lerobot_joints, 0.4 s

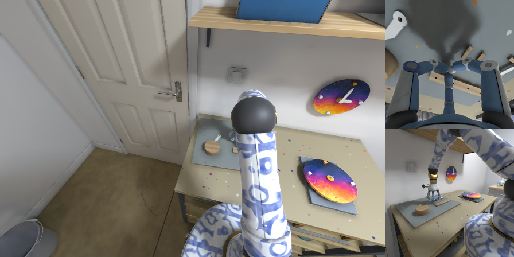R joints -28 41 -32 94 26 53 74, 558 48 35, 0 -1 -100, 4 -100 1, 13, tips 0 -12 130, 14 6 132, -14 5 131. Torso joints 522. Base. Camera 16 171 685, 65 17 -74, 25 -97 0
{"j1.pos": -28.5, "j2.pos": 41.1, "j3.pos": -32.4, "j4.pos": 93.9, "j5.pos": 25.8, "j6.pos": 52.7, "j7.pos": 74.3, "grip.pos": 9, "thumb_x.pos": 0.0, "thumb_y.pos": -12.1, "thumb_z.pos": 130.0, "index_x.pos": 14.3, "index_y.pos": 6.3, "index_z.pos": 131.9, "middle_x.pos": -14.1, "middle_y.pos": 5.5, "middle_z.pos": 131.4, "t1.pos": 522.3, "forward.pos": 0.0, "left.pos": 0.0, "turn_left.pos": 0.0}

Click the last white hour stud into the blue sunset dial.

{"j1.pos": -28.6, "j2.pos": 40.8, "j3.pos": -32.5, "j4.pos": 93.7, "j5.pos": 25.6, "j6.pos": 53.2, "j7.pos": 74.5, "grip.pos": 0, "thumb_x.pos": 0.0, "thumb_y.pos": -12.1, "thumb_z.pos": 129.9, "index_x.pos": 9.2, "index_y.pos": 5.4, "index_z.pos": 129.2, "middle_x.pos": -9.6, "middle_y.pos": 5.3, "middle_z.pos": 128.9, "t1.pos": 522.3, "forward.pos": 0.0, "left.pos": 0.0, "turn_left.pos": 0.0}
